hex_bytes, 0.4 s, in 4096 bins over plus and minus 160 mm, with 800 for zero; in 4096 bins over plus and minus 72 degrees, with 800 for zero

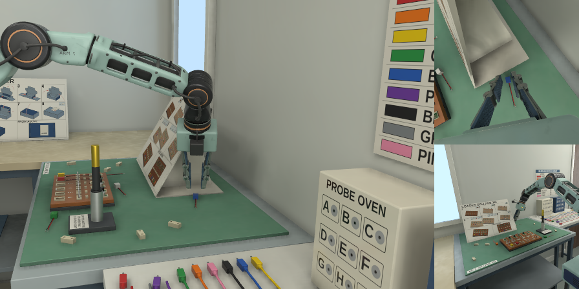R -46 313 1062, -2 88 47, 100 0 4, 26. Base. Camera 374, 1 20 98, 100 -3 0

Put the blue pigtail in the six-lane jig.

7A88058C1800800800CFB800800800
